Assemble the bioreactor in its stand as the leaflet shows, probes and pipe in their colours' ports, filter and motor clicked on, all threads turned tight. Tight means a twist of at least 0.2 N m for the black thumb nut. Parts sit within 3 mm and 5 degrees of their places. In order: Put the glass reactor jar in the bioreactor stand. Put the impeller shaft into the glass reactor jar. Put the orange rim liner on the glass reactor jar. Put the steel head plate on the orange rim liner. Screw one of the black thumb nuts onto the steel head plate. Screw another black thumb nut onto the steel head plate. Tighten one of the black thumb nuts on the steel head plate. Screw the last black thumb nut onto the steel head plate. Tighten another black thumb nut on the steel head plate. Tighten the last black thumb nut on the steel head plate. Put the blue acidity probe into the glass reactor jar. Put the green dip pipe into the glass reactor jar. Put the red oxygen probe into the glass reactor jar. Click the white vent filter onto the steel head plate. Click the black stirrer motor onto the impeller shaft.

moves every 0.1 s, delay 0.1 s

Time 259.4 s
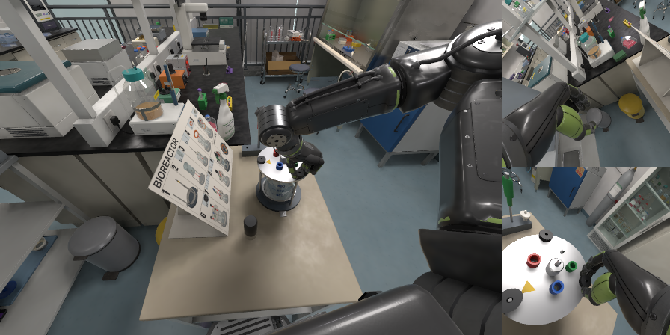C546 R536600341500600500593500538016t508533623i524562624m506566625r490543556l478541551e580521315 L383539301500600500526500403032t515477624i521429625m504430625r488429621l473428609e370547231 E485546

hold
Rt516534485
hold
R503499497500503500500
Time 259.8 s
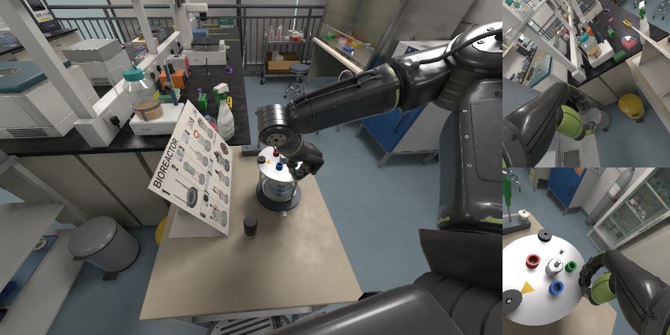C546 R536599341500600500593500537016t509532623i525562624m506566625r490543556l478541551e580521316 L383539301500600500526500403032t515477624i521429625m504430625r488429621l473428609e369547231 E485546

R503499497500513500500t516534483
R503498497500522500500
R502498498500517500500t517534484i496484494
R501498501500507500500i496481493m500485493
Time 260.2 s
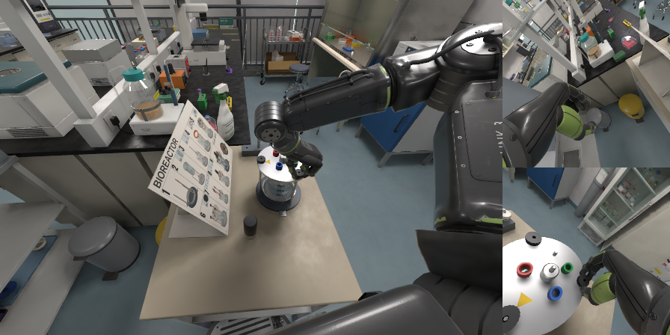C546 R536600340501600500599499517015t510533623i525564625m506562624r490543556l478541551e578522317 L383539301500600500526500403032t515477624i521429625m504430625r488429621l473428609e369547232 E485546

hold
Rt517534483i496481492
hold
hold
R501498501501513501500
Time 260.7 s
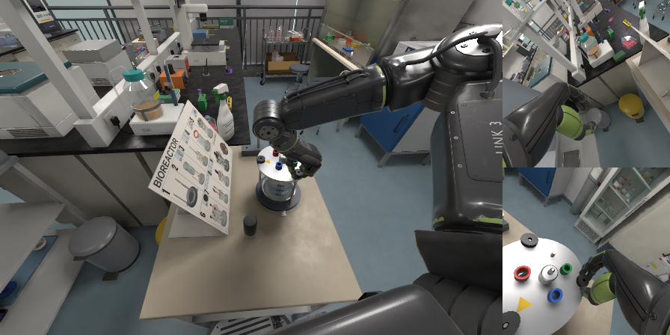C546 R536600340501600500599499516015t511532623i526564625m506562624r490543556l478541551e577523318 L382539301500600500526500403032t515477624i521429625m504430625r488429621l473428609e369547232 E485546

R501498501501524501500t518535483i495480492
R501498502500518500500
R501498504501507500500t518534483m499491496
hold
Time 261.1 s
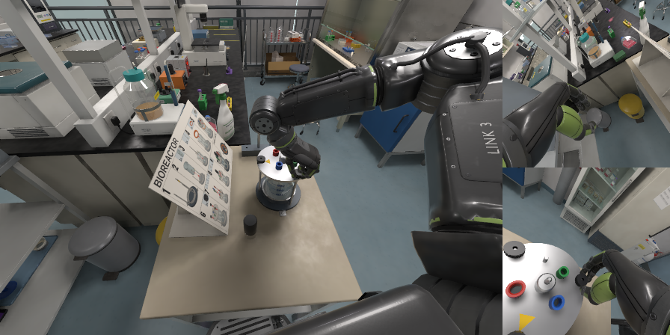C546 R536600340501600499600499493012t511534623i524565625m506558623r490543556l478541551e575524319 L382539302500600500526500403032t515477624i521429625m504430625r488429621l473428609e369547233 E485546

hold
Rt514526489i497483494m500495498
Rt506509498i499494499m500499500
Rt500499500i500501500m500503501
Rt500497500i500503500m500505500
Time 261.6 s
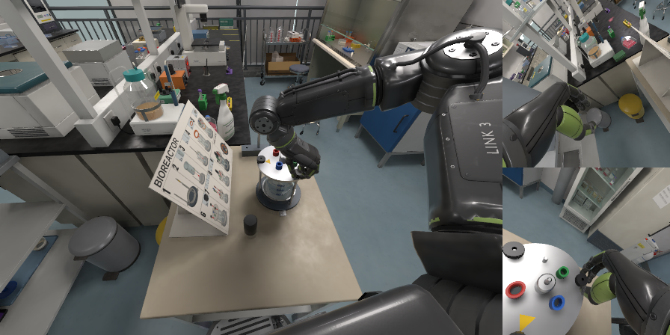C546 R536600340501600500600499493013t511533623i524566626m505557623r490543556l478541551e575524319 L383539302500600500526500403032t515477624i521429625m504430625r488429621l473428609e369547233 E485546

Rt501495500i500505500m501506500
Rt504489501i500510500m501512501r500500503l500500503
Rt506489501i500505500m501513502r500499504l500499503
Rt504493501i499501500m501512502r500498507l501498506
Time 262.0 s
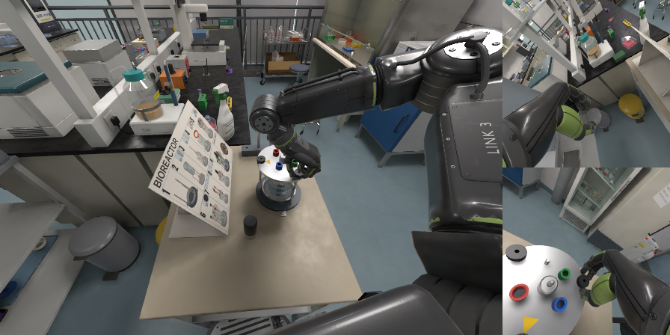C546 R536599341501600500600499492031t512524624i524574626m506568624r490542558l478541552e575524318 L383539301500600500526500403032t515477624i521429625m504430625r488429621l473428609e369547232 E485546

Rt502499500m500503501r500499504l500499503
Rm500498500r500501503l500500503
Rr500500502l500500502
Rr500500502
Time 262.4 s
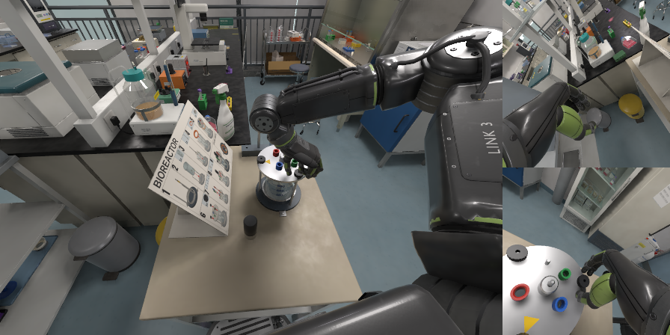C546 R536599341501600500600499493037t515521624i523573626m506573625r490542563l478540557e576524319 L383539301500600500526500403032t515477624i521429625m504430625r488429621l473428609e369547232 E485546

hold
Rr500500501l501500501
Rr500499501
R501498499
R501492499r500499501
R501486499
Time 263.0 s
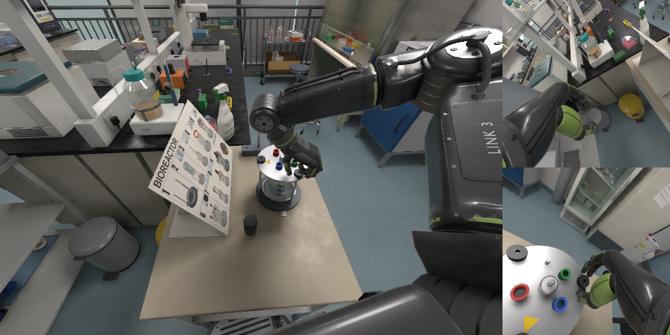C546 R536598340501600500600499493036t515521624i523573626m506572625r490540566l479540559e576523318 L383539301500600500526500403032t515477624i521429625m504430625r488429621l473428609e369547232 E485546

R501488499
R502495499500498500500
R502499499500485500500e503495497
R501500500499470500500
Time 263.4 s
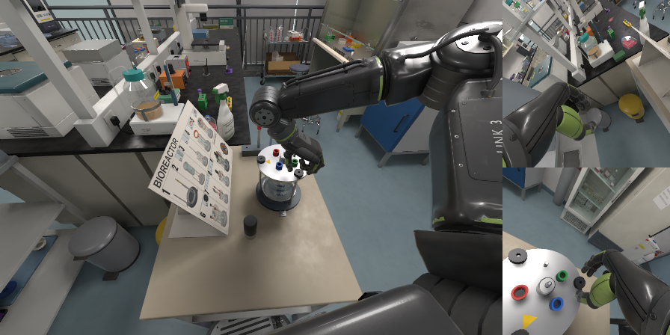C546 R536595340501600500600499502036t515521624i523573626m506572625r490540566l479540559e577521317 L383539301500600500526500403032t515477624i521429625m504430625r488429621l473428609e369547232 E485546

R501500499500458500500
R501500499500453501500e524497488
R502499499500456501500
R502500499500463500500
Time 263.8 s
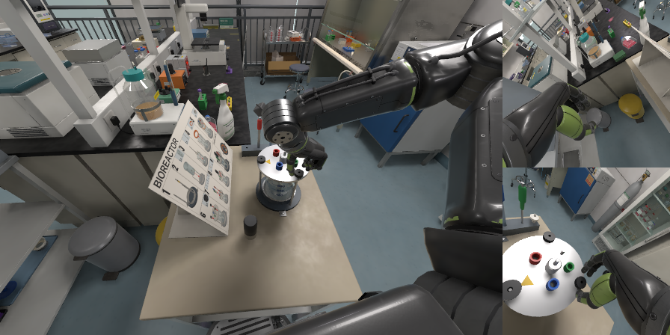C546 R536595341500600500579500562036t515521624i523573626m506572625r490540566l479540559e586520312 L383539301500600500526500403032t515477624i521429625m504430625r488429621l473428609e369547232 E485546

R501507499500478500500
R500513499500492500500
R500510499
hold
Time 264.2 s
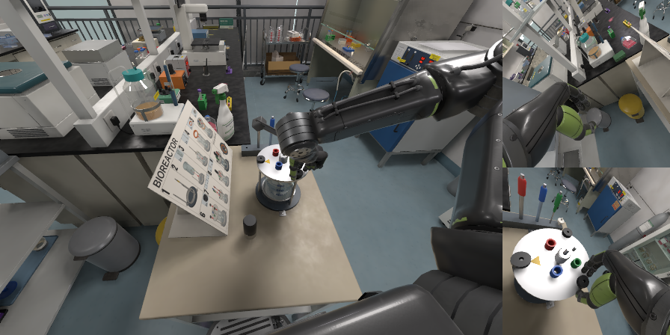C546 R536599341501600500564500577036t515521624i523573626m506572625r490540566l479540559e590523312 L382539301500600500526500403032t515477624i521429625m504430625r488429621l473428609e369547232 E485546

R501499499
hold
hold
hold
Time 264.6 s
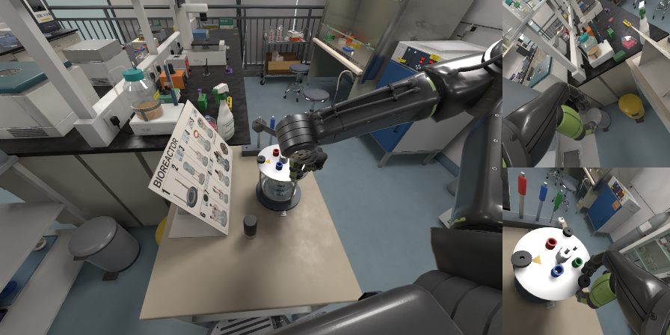C546 R536599341501600500565500576036t515521624i523573626m506572625r490540566l479540559e590523312 L382539301500600500526500403032t515477624i521429625m504430625r488429621l473428609e369547232 E485546

Rt500505500i500494500m500494500
Rt500511500i500488500m500488500
Rt500511500i500487500m500488500
Rt500511500i500494500m500499500
Rt501505498i499496498m500496497
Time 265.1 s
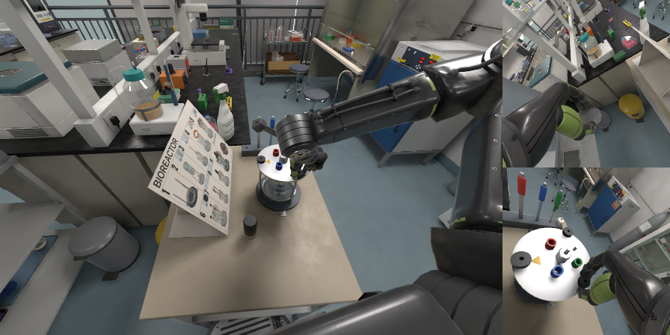C546 R536599341501600500565499576021t515528625i524564627m506565627r490540566l479540559e590522312 L382539301500600500526500403032t515477624i521429625m504430625r488429621l473428609e369547232 E485546

Rt502519493i498490496m499490495r500501498l500500498
Rt503529487i497483493m499483492r500500497
Rt502525490i498485495m500486494r500500497l501500497
R501499499t502524491i498485495m500486495r500500497
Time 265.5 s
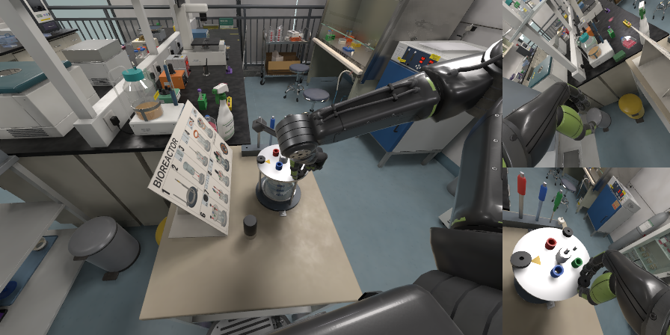C546 R536599340501600500565500576018t516531624i523564626m506564625r490540563l479540557e590523312 L382539301500600500526500403032t515477624i521429625m504430625r488429621l473428609e369547232 E485546

Rr500500497l501501498
Rt502527489i497483494m499484494r500500497l500500498
Rt502530488i497482494m500484493r500500497l500500498
Rl500500498
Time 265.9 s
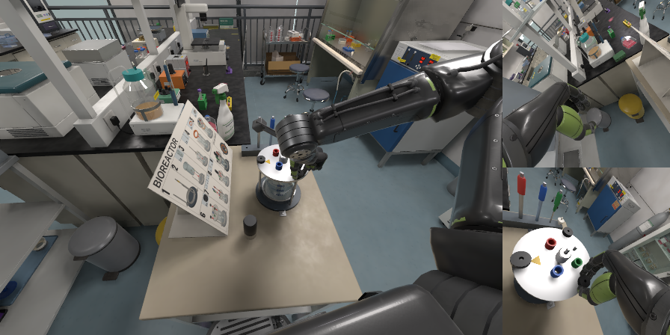C546 R536599341501600500565499576018t516530624i523563626m506563625r490540560l479540554e590523312 L382539301500600500526500403032t515477624i521429625m504430625r488429621l473428609e369547232 E485546

Rt502530487m500484493r500501497l500501498
Rt503534485i497481493m499482492l500501498
R500499499500501500500t503535484i497480492
R500499499500507500500r499501499l500501499
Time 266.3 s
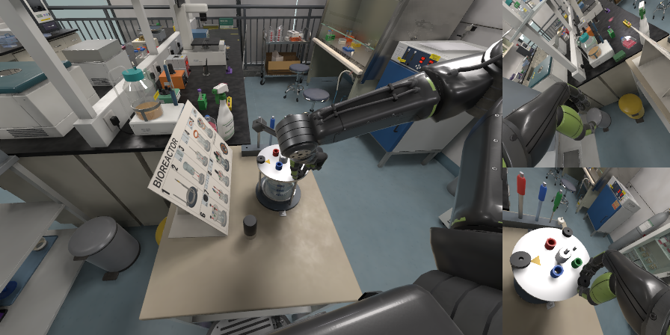C546 R536599341501600500565499576018t516530624i524563626m506563625r490541557l479541552e589522312 L382539301500600500526500403032t515477624i521429625m504430625r488429621l473428609e369547232 E485546

R501499499500515500500e487497506
R501499499500522500500
R501499498500526500500m499481491r500502499
R501499498500524500500
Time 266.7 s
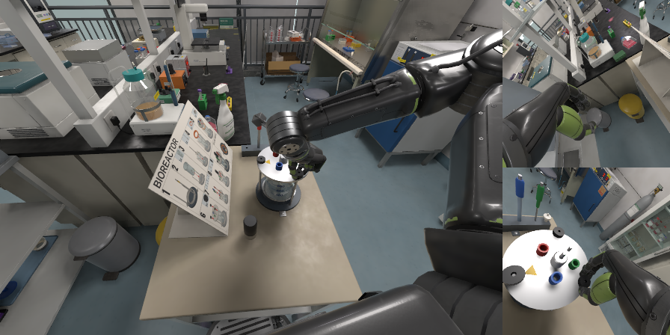C546 R536600341501600500585499553017t510531623i524561625m507565626r490542556l478542551e583522315 L382539301500600500526500403032t515477624i521429625m504430625r488429621l473428609e369547231 E485546

R502499498500519500500t509534485i496482493
R502499497500511500500t512534484
hold
Rt515534484i497484493m498479490
